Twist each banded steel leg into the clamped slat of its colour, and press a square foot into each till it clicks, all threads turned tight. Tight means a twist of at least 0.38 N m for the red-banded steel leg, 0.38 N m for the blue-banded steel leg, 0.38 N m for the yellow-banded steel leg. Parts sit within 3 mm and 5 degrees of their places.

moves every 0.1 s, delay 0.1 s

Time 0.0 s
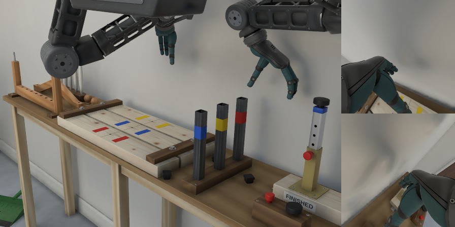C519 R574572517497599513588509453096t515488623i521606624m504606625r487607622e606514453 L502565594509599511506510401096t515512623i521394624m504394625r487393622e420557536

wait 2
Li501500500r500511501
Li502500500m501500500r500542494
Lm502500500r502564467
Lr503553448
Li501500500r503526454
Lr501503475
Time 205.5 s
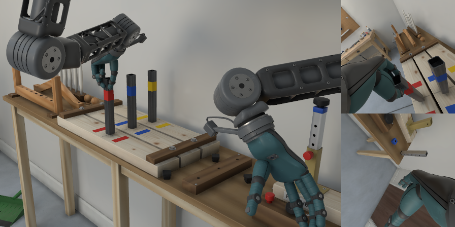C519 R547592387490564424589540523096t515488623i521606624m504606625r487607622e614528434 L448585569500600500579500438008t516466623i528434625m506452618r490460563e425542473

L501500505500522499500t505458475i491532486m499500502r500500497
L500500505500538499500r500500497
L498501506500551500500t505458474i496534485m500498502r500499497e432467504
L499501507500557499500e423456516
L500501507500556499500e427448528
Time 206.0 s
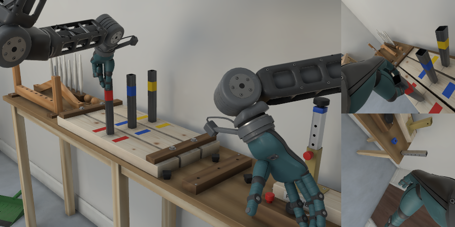C519 R547592387490564424589541522096t515488623i521606624m504606625r487607622e614528434 L447585571500600500520500402008t517466623i524433626m505452619r490459558e398529473

L502501507500554499500m501498502r500499498e436442541
L503501507500552499500e446436555
L505501506500550498500
L505501505500544499500i495534484m500497502r500499499
L505501503500534499500
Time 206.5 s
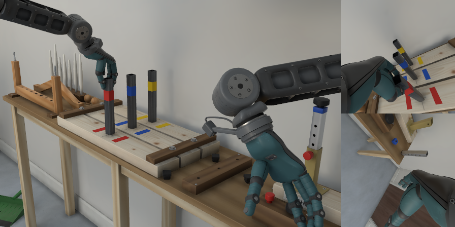C519 R546592387490564424589541523096t515488623i521606624m504606625r487607622e614528435 L448585573499600500435499424008t517466623i524433626m506452620r490458556e372497500

L505500502499528499500
L504500502499526499500
L505501502500526500500
L505501502500529500500t503457474m501497502
L506501501500533499500
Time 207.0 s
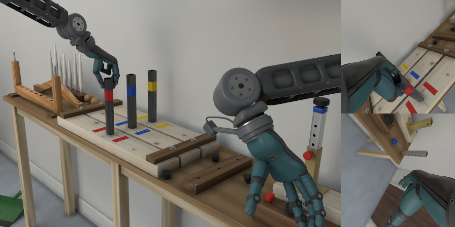C519 R547592387490564424589540523096t515488623i521606624m504606625r487607622e614528434 L448585573499600500407499463009t517466623i524433626m505451621r490457556e373491512

L507501500500535499500
L507501499500540499500t503458474m500496502
L508501498499549500500
L508501497499555500500
L508500496499555499500
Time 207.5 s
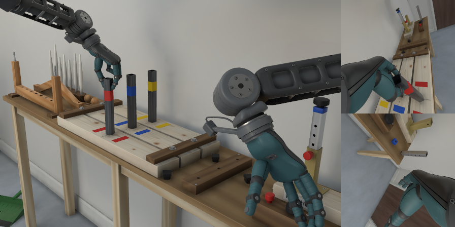C519 R547592387490564424589540523096t515488623i521606624m504606625r487607622e614528434 L450585574499600501408499540009t516466623i524433626m505450621r490457556e383504519

L506500495499538499500t501472487i496522492m500498501
L504500497499501500500t500495498i499504499m500500501
L502501497500468500500t500502500i500498500m500499500
L500501498500450500500t501503500i501496500m500496500e471475476
L497501499500447500500t501507500i500491500m500487501r500501502
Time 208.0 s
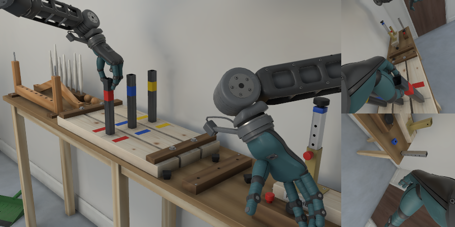C519 R547592387490564424589540523096t515488623i521606624m504606625r487607622e614528434 L451585574499600500404499529015t514470623i524432626m505449621r490457556e381503518

L496500499500453500500t502514501i500487500m500475503r500501505
L497500499500461500500t502515501i500494500m501472503r500501505
L498500501500465500500t501513500i500499499m501484502r500501506
L498500500501468500500t500503500i500503500m501497501r500501505
L498499499501471499500t499498500r500501504e494493489
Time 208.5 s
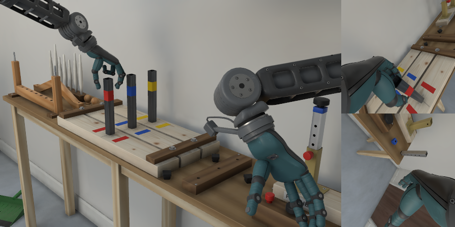C519 R547592387490564424589540523096t515488623i521606624m504606625r487607622e614528434 L449586574499600500409499458049t516487624i524424625m506422625r490459563e373490512

L500499498500473499500t499496500r500501503e496508479
L500501498500473500500
L500501499500469500500e504531463
L499500499500463500500
L497500498500457501500
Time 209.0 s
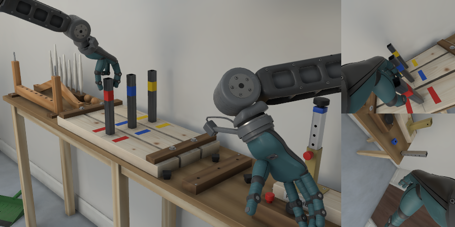C519 R547592387490564424589540523096t515488623i521606624m504606625r487607622e614528434 L449585573501600499446500416044t515483624i524424626m506424625r490460566e375503495

L498500498500454501500
L500500498500452501500
L501500498500449501500t500498500i499503499m500501500
L503500497500445501500t501487499i499508499m500506499r500499498
L505500497500445501500t500492500i500510499m500509500r500499500e577543490
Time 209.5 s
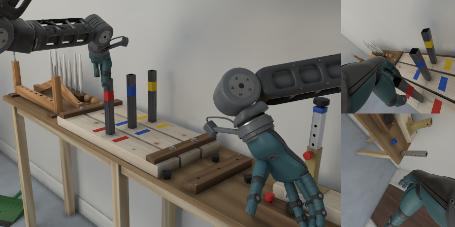C519 R547592387490564424589540523096t515488623i521606624m504606625r487607622e614528434 L447585571501600500535499406038t515480624i523427625m506426625r490460566e405533471

L506499498500450501500t500490500i500511500m500511500e568532503
L505498499500464501500t500492501i500510501m500511501r500500501
L505499499500482501500t500492500i500497500m500504500
Lt501495498i499504498m500503498
Lt503477490i498514494m499512493r500500498
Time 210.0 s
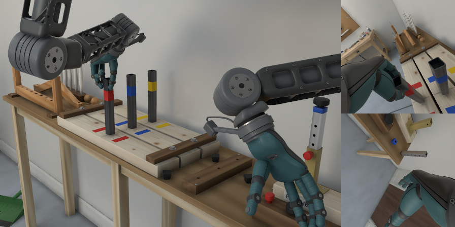C519 R547592387490564424589540523096t515488623i521606624m504606625r487607622e614528434 L448585570500600501579500438021t515470624i524433625m506435626r490459566e426543472

Lt504470486i497522492m499517491r500500497
L502500502500508500500t505465483i496524491m499518492
L500500503500524500500t505463480i496528489m500510496r500500497
L499500504499540499500t506461477i496530487m500506498r500500497
L499501506500552499500t504460477m500502499e430467505
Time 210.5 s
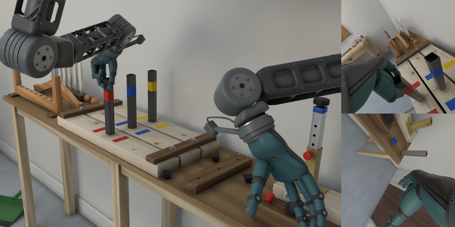C519 R547592387490564424589540523096t515488623i521606624m504606625r487607622e614528434 L447586570500600500556500417008t516466622i531435625m506451618r490459562e415538470

L501501507500557499500m500497502r500500497e422456516
L501500507500557499500i493531486m500496503e426448529
L502501507500554499500e435443542
L503501506500551499500r500499497e449444548
L504501505499548499500e462444556
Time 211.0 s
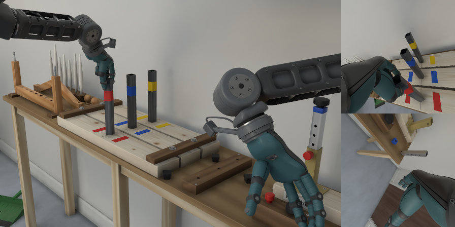C519 R547592387490564424589541523096t515488623i521606624m504606625r487607622e614528435 L447585572499600500462499408009t516466622i525433625m505451619r490459558e380512485

L505501504500543499500e474445560
L505500504500536499500t505461477m501496502r500499499e486454553
L504500503500531499500e496470539
L504501503500529499500e502487525
L505501502500530500500e506503515
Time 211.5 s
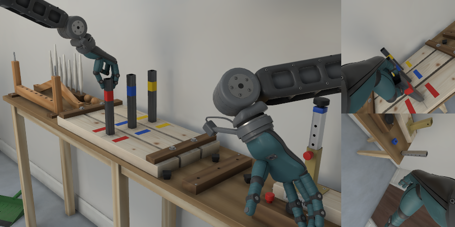C519 R547592387490564424589540523096t515488623i521606624m504606625r487607622e614528434 L448586573500600500414499449010t516466622i525433625m506450620r490457556e372492508

L506501501500534500500e509515509
L507500501499537499500t504461477i494533485m500496502
L507501500499539499500
L508501498500547499500
L508501497500556499500
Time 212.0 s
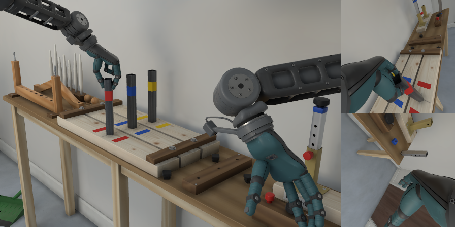C519 R547592387490564424589540523096t515488623i521606624m504606625r487607622e614528434 L449586574499600500401499515010t517466622i524433625m505449620r490457556e379503514

L508500496499556499500
L507500495499548500500t502469485i496526490m500498502
L506500496499524500500t500489497i499509498m500499501
L504500496499499500500t500501500i500499500m500499500
L502500497500480500500t500502500i500496500m500497500
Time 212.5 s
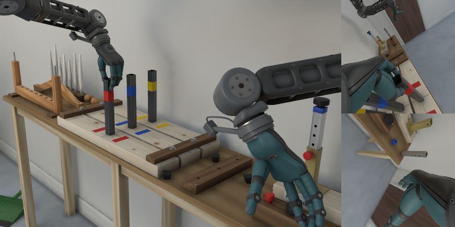C519 R547592387490564424589540523096t515488623i521606624m504606625r487607622e614528434 L451586574499600500425499566013t516469623i525433626m505449621r490457556e389510523

L501501498500469500500t500503499i500494500m500494500
L498501499500460500500t500513500i499488500m500478503r500501504
L497500500500455499500t500514501i499493500m501479504r500501505e474476478
L497499501500454499500t500513501i499497500r500501506
L496500502501455500500t499503501r500501506
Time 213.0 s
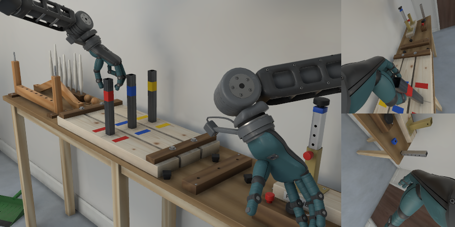C519 R547592387490564424589540523096t515488623i521606624m504606625r487607622e614528434 L450586573499600499400499500044t516484624i524423626m506426624r490459561e378501512

L496500501501459500500t500496500i500504500m500501501r500501505
L498499499501464500500e490486487
L500499499500467499500t500496500m500501500e495505476
L501500498500468499500t500489500i500511500m500510500e501522466
L499501498500469500500t499489500i500513500m500512500
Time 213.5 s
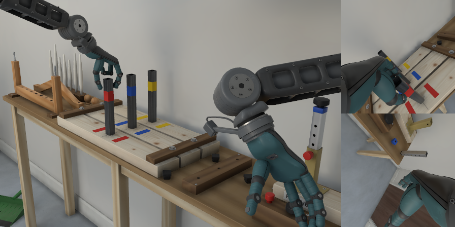C519 R547592387490564424589540523096t515488623i521606624m504606625r487607622e614528434 L449586573500600499422500438035t515479624i524428626m506428625r490460566e373498501

L497500500500476500500t500489500i500513500m500512500
L498500501501487500500t500492500m500505500
L498500501t502484495i498509497m500509496r500500499
L498500500500500501500t504467485i497517492m499516491r500500497
Lt506459478i496522489m499521488
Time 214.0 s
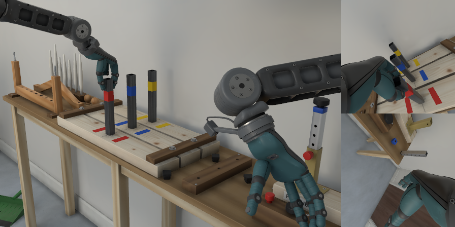C519 R547592387490564424589540523096t515488623i521606624m504606625r487607622e614528434 L449586573500600500438500422019t515471624i524437626m506437625r490460565e376505493

Lt505459478i496524489r500500497
L502499501500508500500t505458477i494529487m500513494r500500497
L504499502500522500500t505457475i491533485m500504500
L504499501500531500500m500502501r500500497
L504500501500532500500t503456474r500499497
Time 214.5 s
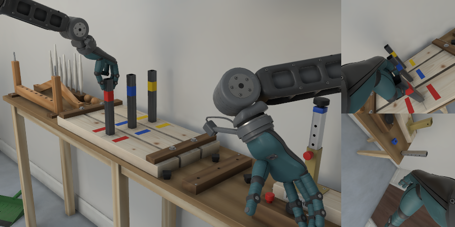C519 R547592387490564424589541523096t515488623i521606624m504606625r487607622e614528434 L448586573499600500420499440010t519468623i526435626m506451620r490459560e373496504

L504500501500532499500
L505500500500535499500
L506500500500541499500i492534484m500501500r500499498
L507500499499547499500
L507500497499550499500
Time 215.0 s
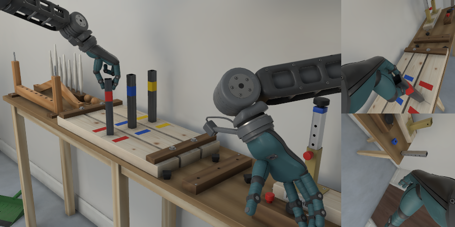C519 R547592387490564424589540523096t515488623i521606624m504606625r487607622e614528434 L449586574499600500400499504010t519468623i526434626m506451620r490458557e378502512

L507499496500551499500t502456474m500500501r499499499
L507499495500551500500
L506499495499548500500
L505499495499540500500
L504499495499532500500t502456473m500499501
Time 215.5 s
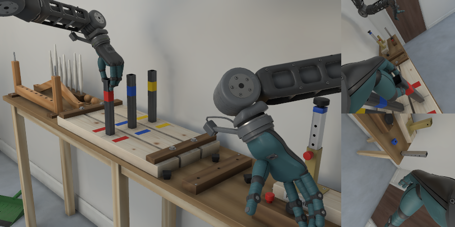C519 R547592387490564424589540523096t515488623i521606624m504606625r487607622e614528434 L451586574499600501436499576010t520468623i526434626m505451621r489457556e392512525

L503499495499526500500e511499515
L502499494499521500500t498455473i493535483m501496502
L501499494499517500500t495455473i494536483m501494503
L500499494499513500500
Lt491455473m501492504
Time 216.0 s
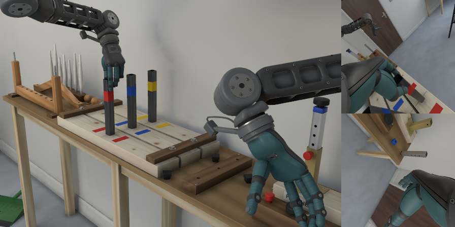C519 R547592387490564424589540523096t515488623i521606624m504606625r487607622e614528434 L452586573500600500463499593009t526468623i523433626m505454620r489457556e396512530

hold
L500499494500503500500
Lt489456473i496537482
hold
L500501498500500500500
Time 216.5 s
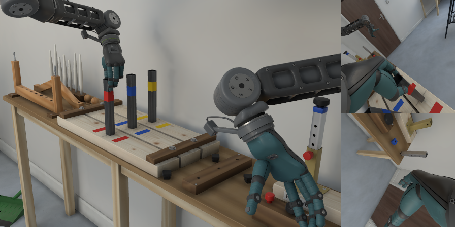C519 R547592387490564424589540523096t515488623i521606624m504606625r487607622e614528434 L452586573499600501464499593009t526468623i522433626m505454620r489457556e396512530

hold
hold
Lm501494503
L500500499500500500500
hold
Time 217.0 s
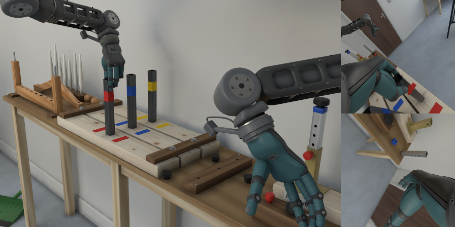C519 R547592387490564424589540523096t515488623i521606624m504606625r487607622e614528434 L452586574499600500461500592009t525467623i523433626m505453620r489457556e396512530

hold
hold
L500500500500500500500
hold
hold
hold
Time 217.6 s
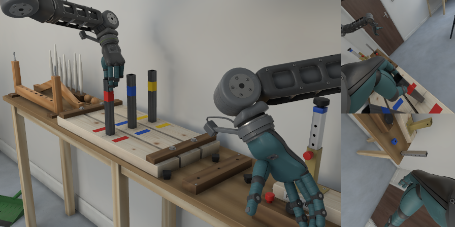C519 R547592387490564424589540523096t515488623i521606624m504606625r487607622e614528434 L452586574499600499458500591010t525467623i523432626m505452621r489457556e396512530

L500500499t491458476i496535484m501496502
L501499496501503500500t494478492i499518494m500498501
L501497493501504500500t500501500i499500500m500499500
L500488493t500502500i499497500m500497501
L500477494500503500500t499498499i500498500m500497501
L502466493500503500500t499497499i500496500m500496501
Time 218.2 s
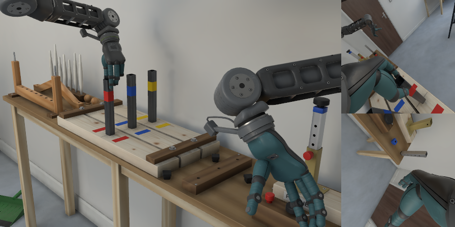C519 R547592387490564424589540523096t515488623i521606624m504606625r487607622e614528434 L452582572500600501461499592017t526474624i522431626m505452620r489457556e394510530

L506462490499504500500t499498499i500497500m500495501
L508468489499504500500t494510499i500487499m501476503r500502504
L507478493500503500500t493520501i501483499m501473504r500501505
L504488497t492518501i501488499m501473503r501501505
Lm500485501r501501506
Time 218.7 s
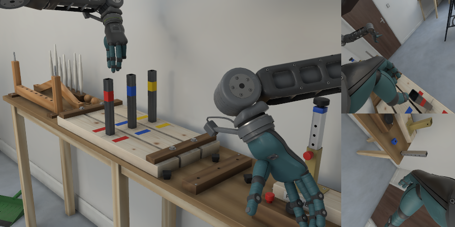C519 R547592387490564424589540523096t515488623i521606624m504606625r487607622e614528434 L455568568499600501466499594053t519488624i523415626m506424625r489458560e391506530

Lt496503500i500501500m500492500
Li500501500r500501504
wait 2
Lr500500501
hold
L500500499
hold
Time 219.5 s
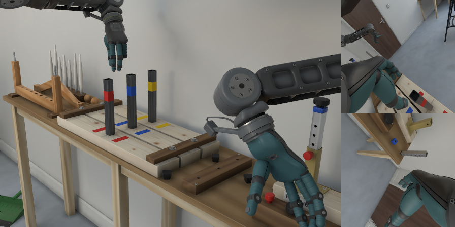C519 R547592387490564424589540523096t515488623i521606624m504606625r487607622e614528434 L455567568500600500466499594060t515491624i523416625m506416625r490460566e391506530

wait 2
Lt500501500i500499500m500501500
Lt500505501i499494501m499511497
Lt500513501i496486501m499532479
Lt500518499i494482499m500538461
Lt500516498i493486497m501527456
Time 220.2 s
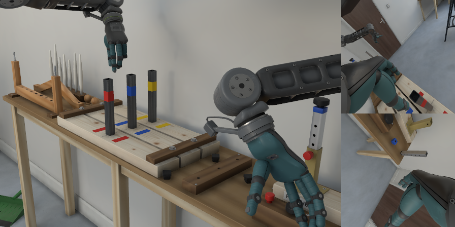C519 R547592387490564424589540523096t515488623i521606624m504606625r487607622e614528434 L455568568500600500466499594064t515503625i520402626m505446605r490460566e391506530

hold
Lm501501488
Lm500500495
hold
L504499496500500499500t500498501i500502501
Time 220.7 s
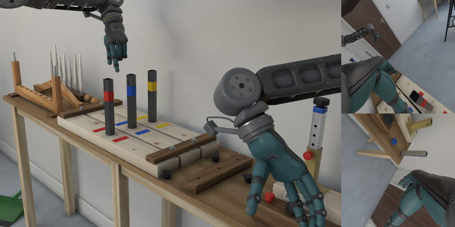C519 R547592387490564424589540523096t515488623i521606624m504606625r487607622e614528434 L455568568500600500466499594070t515512623i515398625m506456575r490460566e391506530

L511497488t500492502i500508502m500501498r500500498
L520497477501501497500t500490501i500510500m500501500r500501500
L529499467501502494500t500487501i500509500r500500501
L535503463502502493500t500488502i500508501m500500499r500500499
L539507464502502493500t500501499i500501499m500499501r500499500
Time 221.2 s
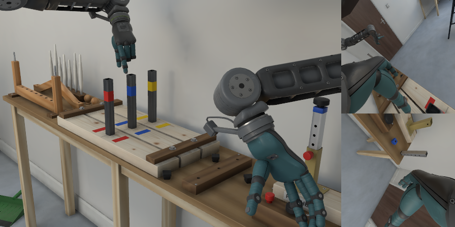C519 R547592387490564424589540523096t515488623i521606624m504606625r487607622e614528434 L467567555507600503468500595049t515497626i515410626m506457574r490460566e390509526

L541512467502501493500t500497498i500508499
L543516470501501493500t500497499i500505499m500500501r500500501
L543518471501502493500t500492499
L544519472502502494500t500495500i500504500
L543519472502501494500t500485499i501519498m500500498r500500498
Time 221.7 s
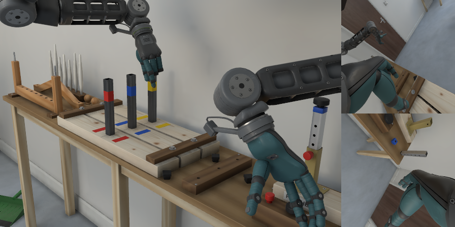C519 R547592387490564424589540523096t515488623i521606624m504606625r487607622e614528434 L491576539519598505471500596040t515492625i515417626m506457574r490460566e399520524

L543519472501501494500t500497500i500503500m501500500r500501500
L543520473501501494500t500497500i499500500m500500501r500500501
L543520473502501494500t500501500m500500501r500500501
L543519472502501494500t500498500i500499500
L543519472502502494500
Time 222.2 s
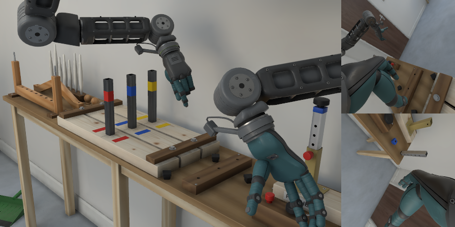C519 R547592387490564424589540523096t515488623i521606624m504606625r487607622e614528434 L515586525529595508473501596031t515486625i515422625m506457574r490460566e414532520

L543519473502502494500t500497500i501503500
L543520473502501494500t500489498i501512498m500500498r500500498
L542522474502501494500t500495499i500505499m500500499r500500499
L541525475502501494500t501485498i501513498m500500498r500500498
L539529478502501494500t500503501i499495501m500500501r500500501
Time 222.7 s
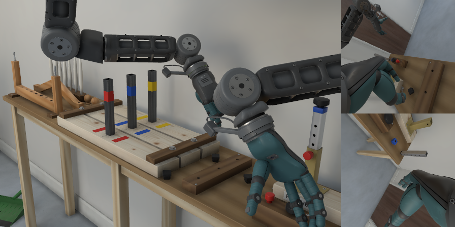C519 R547592387490564424589540523096t515488623i521606624m504606625r487607622e614528434 L539598511539592510475500597018t516477623i516430624m506457573r490460565e431540514

L535535482501502494500
L530540487501502495500i499493501
L524543493502501495500m500500501
L517539496502500496500
L509530499501500497500
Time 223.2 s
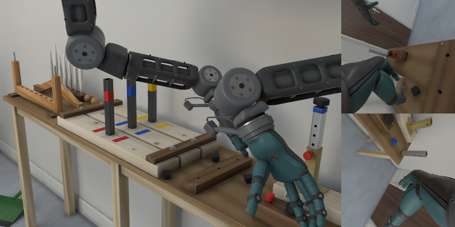C519 R547592387490564424589540523096t515488623i521606624m504606625r487607622e614528434 L554619505547587511478500597024t515481624i515426625m506457574r490460566e448543508

L505518501
L501508501
hold
hold
hold
L503506500
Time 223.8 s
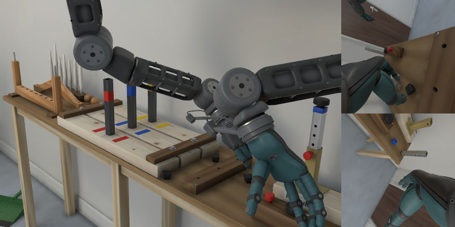C519 R547592387490564424589540523096t515488623i521606624m504606625r487607622e614528434 L555624505549587511478500597024t515481624i515426625m506457574r490460566e451544507

L505513500500501500500t500498500
L507517500t500499500i500501500
L507519501t500498500i500500501
L505517501t500494499i500505499m500500499
L504512501t499500500i500501500m500499500
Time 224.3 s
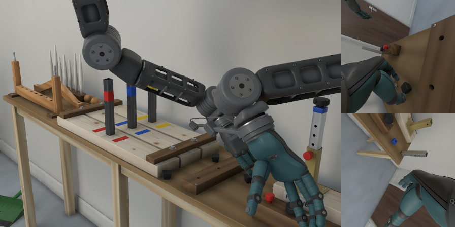C519 R547592387490564424589540523096t515488623i521606624m504606625r487607622e614528434 L558632505549587511478500598023t515479624i515426626m506457574r490460566e460543506

L501507501t500501500m500499500
Lm500500501
L500500500
Lt500494500i500505500
Lt500488500i500511500
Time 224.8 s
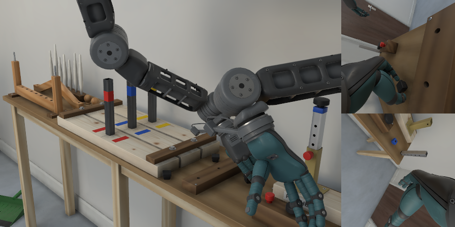C519 R547592387490564424589540523096t515488623i521606624m504606625r487607622e614528434 L559634505549587511478500598021t515478624i515428625m506456575r490460566e462543506

Li500512500
Lt500496499i500505499m500500499
Lt501490497i502510497m500500497r500500498
Lt502482494i503516494r500500497
Lt502481494i503517494m500500497
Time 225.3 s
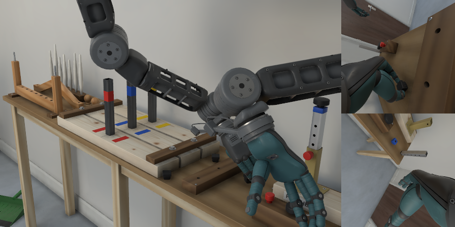C519 R547592387490564424589540523096t515488623i521606624m504606625r487607622e614528434 L559634505549587511478500598010t515471624i516435625m506456572r490460564e462543506

Lt502480494i503519494m500500497r500500497
Li502518494m500500497r500500497
Lm500500497
Lm500500497r500500497
L500499500e498499504
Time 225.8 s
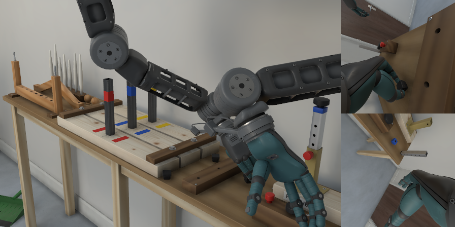C519 R547592387490564424589540523096t515488623i521606624m504606625r487607622e614528434 L559634505549587511478500598009t515470624i515435625m507456568r490460560e462543506

L498492499m500500497r500499497
L495483500
L491472500m500500497r500499498
L489463503500498500500
L485458509500496500500
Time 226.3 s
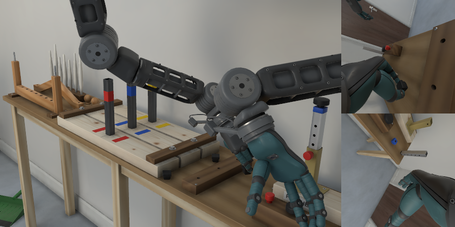C519 R547592387490564424589540523096t515488623i521606624m504606625r487607622e614528434 L556623506549587512477499597009t515470624i515435625m507456564r490458557e451543509

L483456515499494500500m500499499r500499499
L482455519499493500500
L482456522500492500500
L480459525500492500500
L478463529500492500500
